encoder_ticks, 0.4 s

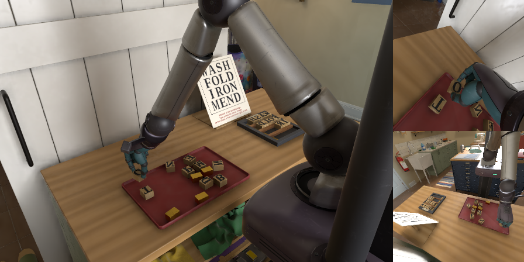R joints -19 44 3 105 49 -9 -44, 564 193 64, 0 0 -100, 98 22 0, 18, tips 16 23 124, 14 69 125, 7 43 65, -10 41 57, -21 40 52. Torso joints 747. Base. Camera -162 501 636, 70 -52 -49, -62 -79 -3
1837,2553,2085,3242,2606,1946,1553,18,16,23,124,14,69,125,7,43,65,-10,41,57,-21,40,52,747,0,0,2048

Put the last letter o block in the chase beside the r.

1937,2520,2139,3286,2538,1934,1561,3,16,38,120,16,54,121,7,44,63,-10,43,56,-22,42,51,747,0,0,2048
